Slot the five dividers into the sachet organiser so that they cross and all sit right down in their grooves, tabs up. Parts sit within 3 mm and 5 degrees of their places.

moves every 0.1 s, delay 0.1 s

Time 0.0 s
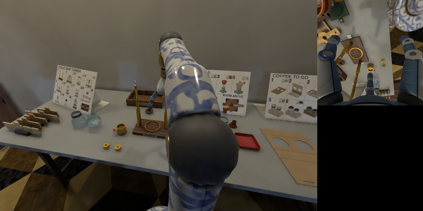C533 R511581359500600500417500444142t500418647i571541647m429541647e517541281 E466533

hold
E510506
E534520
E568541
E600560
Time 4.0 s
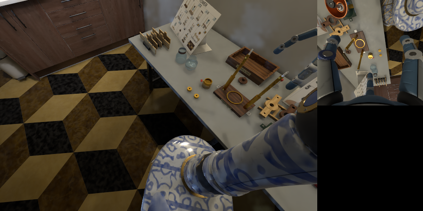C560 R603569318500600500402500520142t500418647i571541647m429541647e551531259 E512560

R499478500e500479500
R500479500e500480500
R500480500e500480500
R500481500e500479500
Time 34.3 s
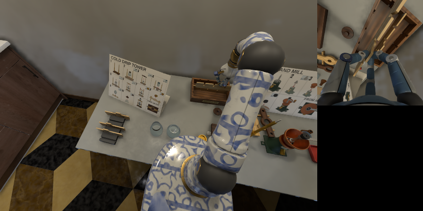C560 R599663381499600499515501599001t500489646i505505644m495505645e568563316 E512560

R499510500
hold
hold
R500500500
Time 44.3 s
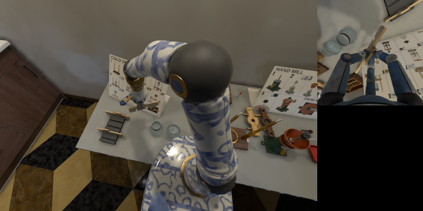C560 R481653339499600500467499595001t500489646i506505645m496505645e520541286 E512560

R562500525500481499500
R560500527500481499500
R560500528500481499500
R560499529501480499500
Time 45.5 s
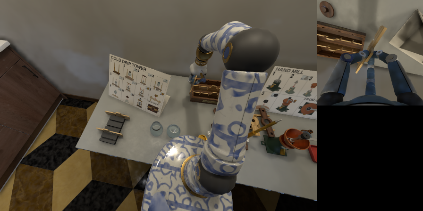C560 R557653378500600500407500538001t500489646i506505645m496505645e552550307 E512560

R544510533501484499500
R529526523501489499500
R514538512
R504534504
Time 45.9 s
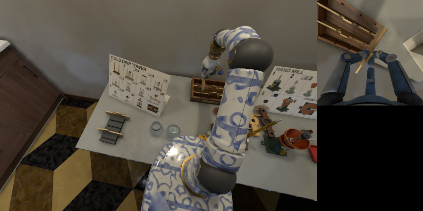C560 R575658391500600499401500516001t500489646i506505645m496505645e562563318 E512560

R500523501
R499511499501499500500
hold
R499499500
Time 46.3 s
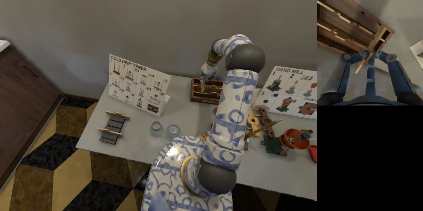C560 R576669392500600500401500515001t500489646i506505645m496505645e564568321 E512560

hold
hold
hold
R500504500501502497500
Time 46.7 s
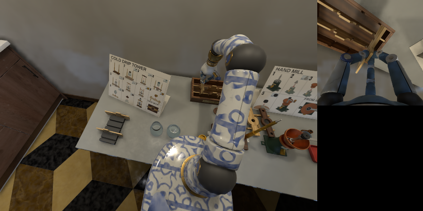C560 R576669392500600500401500515001t500489646i506505645m496505645e563568321 E512560

R500508500501503496500
R499510500501502497500
R499509501
R500510500
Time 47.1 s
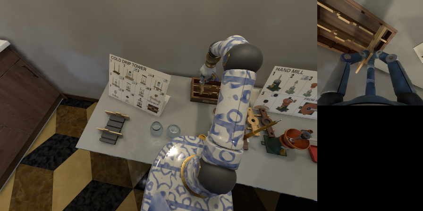C560 R576672392504600502402503517001t500489646i506505645m496505645e562568322 E512560

R500511500
R500513500
R500513499
R501515500
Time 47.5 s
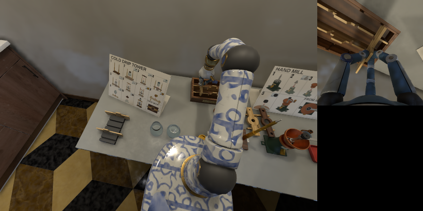C560 R576677392504600502402504517001t500489646i506505645m496505645e562570324 E512560

R501518500
R500520500
R500519500
R500515500
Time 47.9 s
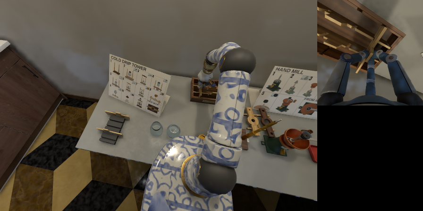C560 R576685392504600502402504517001t500489646i506505645m496505645e562574326 E512560

R500510500
hold
hold
Rt500519489i480487485m520486484
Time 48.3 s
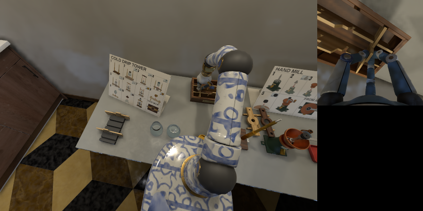C560 R576689392504600502402504517001t500489646i506505645m496505645e563577327 E512560

Rt500507497i493495496m507495496
R500501501t500499500i501500500m499500500
Rt500499500i501501500m499501500
R500501500t500498499i501501499m498501499
Rt500498499i501501499m498501499
Rt500495500i504502500m494503500
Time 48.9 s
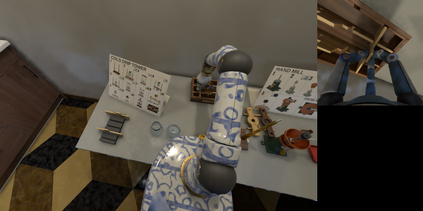C560 R576689392504600502402504517006t500487647i508507646m494507646e563577327 E512560

Rt500491500i508503501m490504501
Rt500494500i508503501m490503501
Rt500497500i506502501
Ri504501501
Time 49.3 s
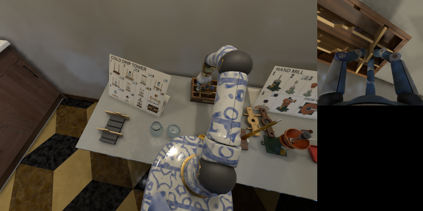C560 R576689392504600502402504517021t500479646i514509646m486510646e563577327 E512560

Ri502501501
R500494500
R500485500
R498472498
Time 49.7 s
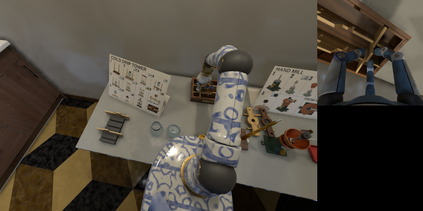C560 R576688392504600502402504517025t500479647i518510647m483510646e563576327 E512560

R496457496500501500500
R486458485499505500500e485467482
R471474472499511500500
R459490462499515500500
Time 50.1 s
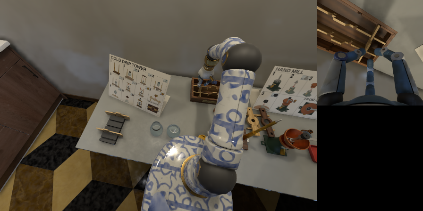C560 R573673389504600502402504520026t500479647i518510647m483510646e559566321 E512560

R453497457499517501500
R449499455499518501500
R448500456499518501500
R445501457499519501500
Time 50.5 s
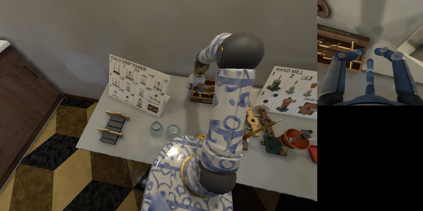C560 R555671372504600501410503543026t500479647i518510647m483510646e548553311 E512560

R446501460499518501500
R445500461499518501500
R445500463499518501500
R444500465499518501500
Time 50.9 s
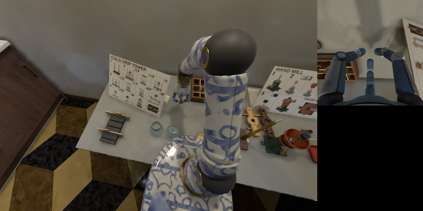C560 R532671354503600501425502566026t500479647i518510647m483510646e535546302 E512560

R442500467499518501500
R442501469499518500500
R442500471500518500500
R440500472500518501500
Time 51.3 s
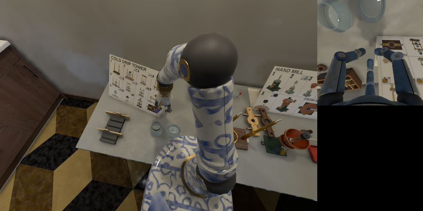C560 R507671340503600500445502583026t500479647i518510647m483510646e523544293 E512560

R439500474500519501500e469505482
R438500476500519501500e467508482
R438500478500518501500e468510483
R437500479500518501500
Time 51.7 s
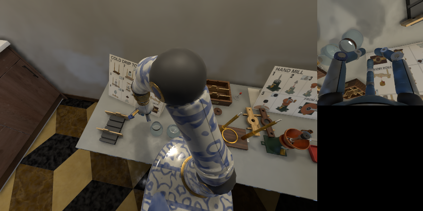C560 R481671329502600500470501595026t500479647i518510647m483510646e509546285 E512560

R436501481500518501500
R434501482501518501500
R434500485501518501500
R435506487501518502500
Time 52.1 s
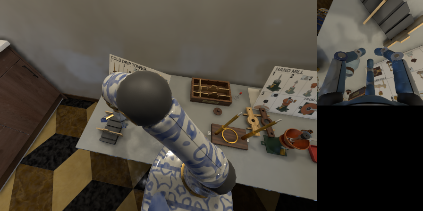C560 R454671320502600500496501600026t500479647i518510647m483510646e495552279 E512560

R437518489500517502500
R449524492500514501500
R467523496500509501500
R485515499501504502500
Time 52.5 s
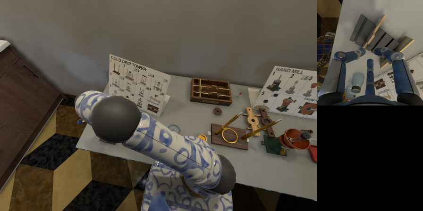C560 R428677314502600499520500598026t500479647i518510647m483510646e480567275 E512560

hold
hold
R501500501500500500500
hold
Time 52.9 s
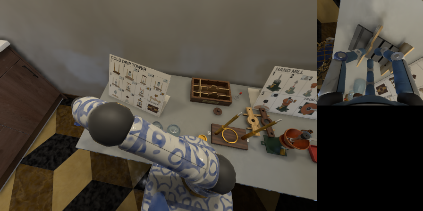C560 R424681314500600500524500597026t500479647i518510647m483510646e477571275 E512560

hold
R500505500
R500511500
R500515500
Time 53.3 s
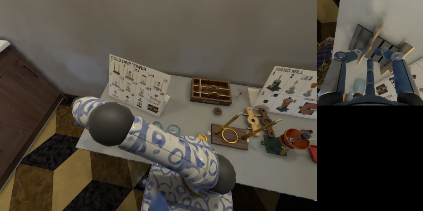C560 R424682314501600500524500597026t500479647i518510647m483510646e477571276 E512560

R500514500t500503500i497498500m501499501
R501510500t500505500i495497500m503498501
R501506500t500505500
R500503501t500505500i495497500m505497500
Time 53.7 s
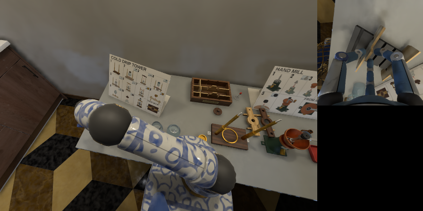C560 R424688314501600500524500597022t500481647i516509647m483510647e475575277 E512560

Rt500505500i495497500m505497500
Rt500505500i495497500m505497500
Rt500505500i495497500m505497500
Rt500500499i499499499m506496499
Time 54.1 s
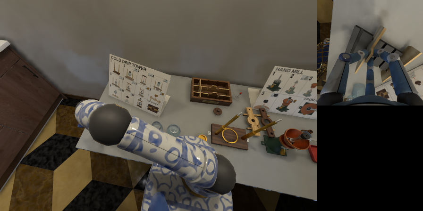C560 R424689314501600500524500597011t500487647i511507647m488507647e475575277 E512560

Rt500499499m506496499
Rm506496499
Rt500512495i488492493m510493493
Rt500522489i477486485m519488485
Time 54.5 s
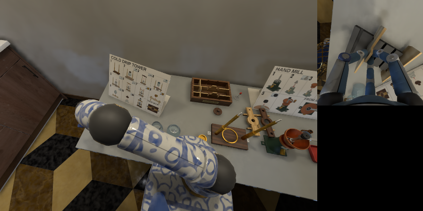C560 R424689314501600500524500597007t500485647i509506647m493505648e475575277 E512560

Rt500528484i471483477m525484477
R500498500i474483478m525483477
R500490500t500524485i474483477
R501479500m526483476
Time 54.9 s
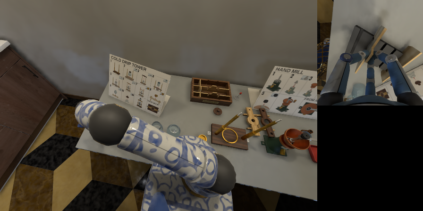C560 R424689314501600500524500597001t500489646i505505645m495505646e475575277 E512560

R502462500
R505449501500499500500
R519450505500495500500
R535459511500490500500e528466498
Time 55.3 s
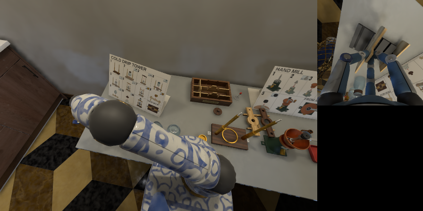C560 R425674314500600500523500597001t500489646i505505645m495505646e480566275 E512560

R550475517499486500500
R558491520499484499500
R563499522500483499500
R564500522500483499500
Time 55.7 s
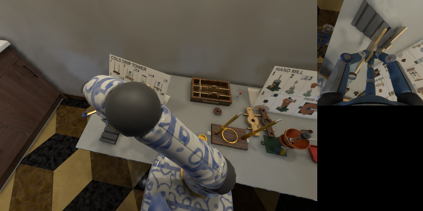C560 R444662321499600500505500600001t500489646i505505645m495505646e494553276 E512560

R565500522500482499500
R564500524500482499500
R563500524500483499500
R563499525500483499500
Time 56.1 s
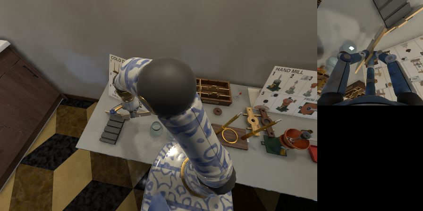C560 R470663331499600501479499598001t500489646i505505645m495505646e508545282 E512560

R562499525500483499500
R562500525500482499500
R561500526500482499500
R560499526500483499500e522501515
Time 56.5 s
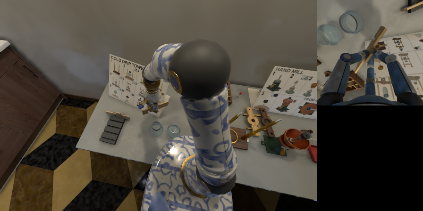C560 R497662342499600500455499589001t500489646i505505645m495505646e521542288 E512560

R561499527500483499500e522502516
R561500528500483500500e524504518
R560500529500483500500
R560500529500482499500
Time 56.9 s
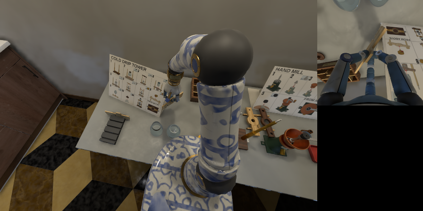C560 R523663354499600500434500575001t500489646i505505645m495505646e531543296 E512560

R560499530501482499500
R560500529501483500500
R559500530501483500500
R560503531501482499500
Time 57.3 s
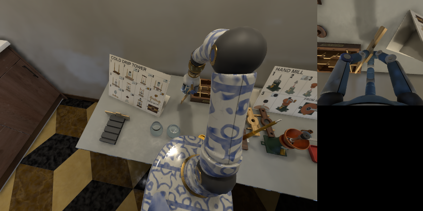C560 R549662366499600499417500555001t500489646i505505645m495505646e543548304 E512560

R559511532501482499500
R558519532501483500500
R556517532501484500500
R550510528501485499500
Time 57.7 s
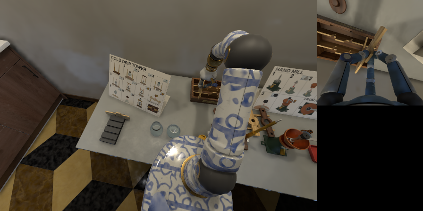C560 R575667380499600499405500532001t500489646i505505645m495505646e558559315 E512560

R535504520501489499500
R519501512501494499500
R507499505
R501499502
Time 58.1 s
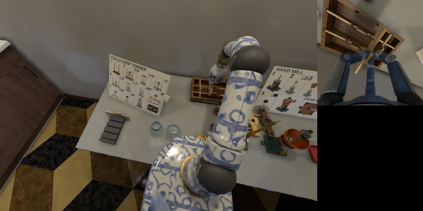C560 R590670389500600499401500516001t500489646i505505645m495505646e567569321 E512560

R500500501501500500500
hold
hold
hold
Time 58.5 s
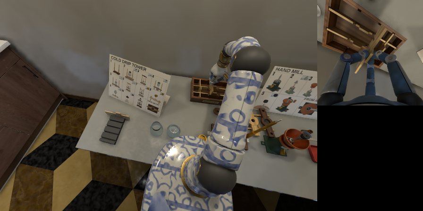C560 R591670390500600500401500515001t500489646i505505645m495505646e568569321 E512560

hold
R500507499501500499500
R500514498501499498500
R500516499501499498500
R500514500
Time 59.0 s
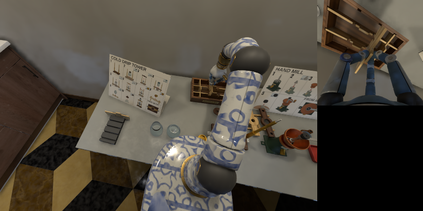C560 R591673389501600501401501515001t500489646i505505645m495505646e567570322 E512560

R500512500
R500512499
R500515499e498508505
R500518500
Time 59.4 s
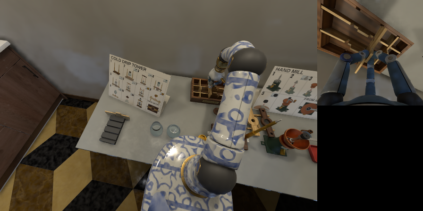C560 R591678389502600501401502514001t500489646i505505645m495505646e568572323 E512560

R500520501
R500519500
R500515499
R500510500
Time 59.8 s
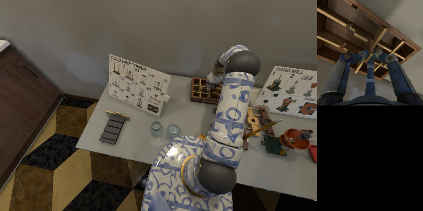C560 R591685389502600501401502514001t500489646i505505645m495505646e568577326 E512560

hold
R500501500
hold
hold
R500500500t500512494i486491491m514491490
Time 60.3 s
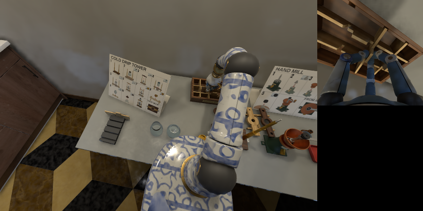C560 R591689389502600502401502514001t500489646i505505645m495505646e568578326 E512560

R500499500t500501500i499500500m501500500
Rt500499500i501500500m499500500
Rt500499500i501500500m499500500
Rt500498499i502500499m499500499
Rt500498499i502501499m498501499
Rt500491499i509504500m491505499
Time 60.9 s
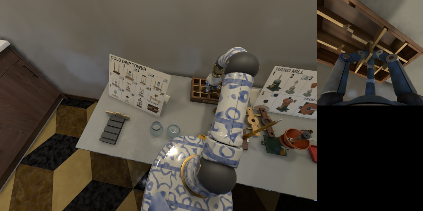C560 R591689389502600502401502514006t500486647i507506646m493506647e568578326 E512560

Rt500490500i509504501m490504500
Rt500494500i508503501
Rt500500501i505502501
R500498500
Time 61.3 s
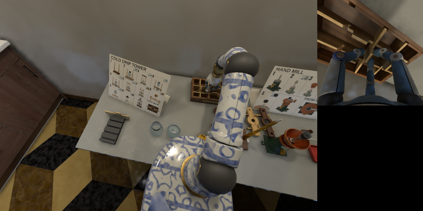C560 R591689389502600502401502514024t500477646i515510646m484510646e568578326 E512560

R500491499t500502500m499500500
R498480497500501500500
R488466489500504500500
R477458479500508500500
